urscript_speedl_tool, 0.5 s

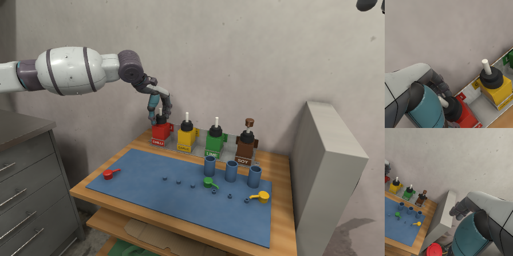R 174 -37 208, 0 100 0, 46 0 89, 119, tips 21 -14 152, 30 130 154, 6 130 155. L -129 348 796, 0 100 -1, -50 0 -87, 56, tips 22 -20 153, 30 -97 155, 6 -96 155. Camera 472, 1 44 90, 100 -2 0

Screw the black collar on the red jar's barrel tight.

speedl(in_tool([0.000, 0.000, 0.000, 0.00, 0.00, 0.00]), a=5) # right
rq_move(0) # right
set_thumb([0.000, 0.000, 0.000]) # right
set_index([0.000, 0.000, 0.000]) # right
set_middle([0.000, 0.000, 0.000]) # right
speedl(in_tool([0.001, -0.003, 0.002, 0.00, 0.00, -1.71]), a=5) # left
rq_move(134) # left
set_thumb([0.000, 0.000, 0.000]) # left
set_index([0.000, 0.000, 0.000]) # left
set_middle([0.000, 0.000, 0.000]) # left
